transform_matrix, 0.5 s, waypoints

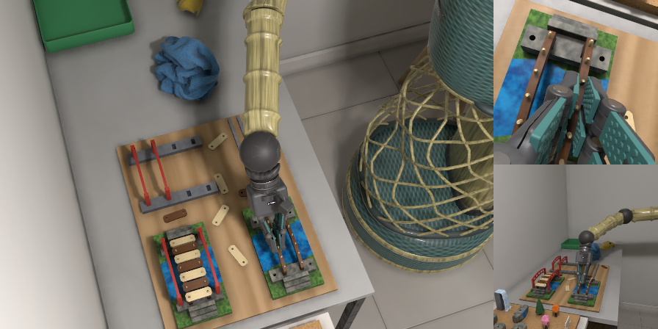R 605 492 874, -15 51 -85, 96 28 0, 7. Camera 711 1081 2299, -3 -48 -88, -100 3 2
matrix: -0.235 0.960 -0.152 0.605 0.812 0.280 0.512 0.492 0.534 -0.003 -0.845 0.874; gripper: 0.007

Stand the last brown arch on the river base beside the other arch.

matrix: -0.236 0.960 -0.148 0.606 0.815 0.279 0.508 0.492 0.529 -0.001 -0.848 0.865; gripper: 0.000
